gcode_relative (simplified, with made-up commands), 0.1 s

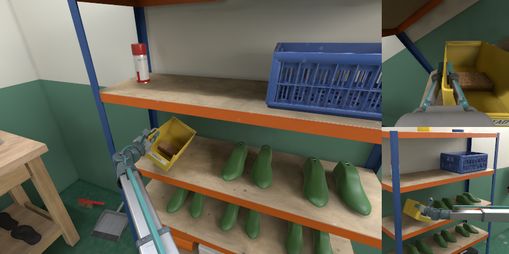R 768 -785 1013, 1 -100 0, -90 -1 -44, 3. Base. Camera 288 -128 1467, 36 -81 -47, -92 -39 -3

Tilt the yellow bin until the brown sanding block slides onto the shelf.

G91 G1 X-7.2 Y-1.1 Z2.8 A0.1 B-4.1 C-0.4 S0.1
